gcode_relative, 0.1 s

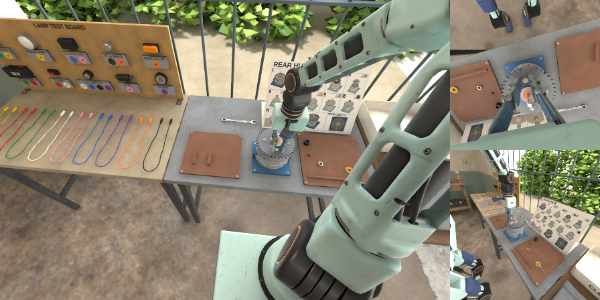R 425 -5 138, 0 -1 -100, -1 100 -1, 22. Base. Camera -8 143 711, 57 6 -82, 11 -99 0

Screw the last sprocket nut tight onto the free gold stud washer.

G91 G1 X-0.2 Y0.0 Z0.3 A-0.1 B0.0 C0.3 S9.6
